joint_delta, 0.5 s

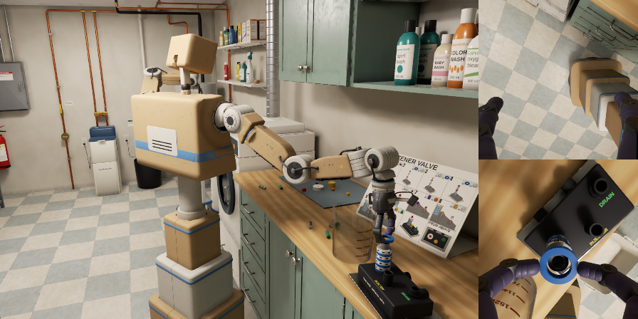R joints 1 56 80 57 27 -106 69, 36 -821 150, 0 -12 -99, -100 -4 0, 38, tips 0 -27 131, 0 27 130. L joints 132 48 -122 106 -84 26 -129, 365 367 276, 0 0 -100, 0 -100 0, 126, tips 0 75 146, 0 -74 147. Torso joints 618. Base. Camera -916 -1147 642, 71 66 -26, 68 -74 -2

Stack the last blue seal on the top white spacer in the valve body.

R503491500500501509499485t500502498i500497499 B500500500
